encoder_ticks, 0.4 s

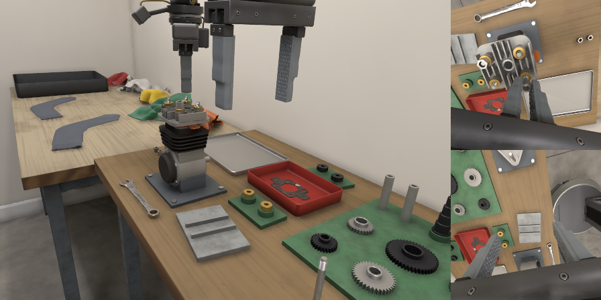R joints 127 43 -118 124 -74 21 74, 444 -298 266, 0 0 -100, -100 -6 0, 76. L joints 110 3 -106 96 -73 18 160, 494 22 217, 0 0 -100, 40 92 0, 12. Torso joints 767. Base. Camera 235 -590 339, 47 80 -37, 87 -49 3
3489,2535,701,3453,1210,2282,2886,76,3300,2077,838,3135,1222,2258,3864,12,767,0,0,2048

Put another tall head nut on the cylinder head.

3489,2535,700,3452,1210,2282,2885,76,3307,2068,794,3141,1269,2259,3672,0,767,0,0,2048
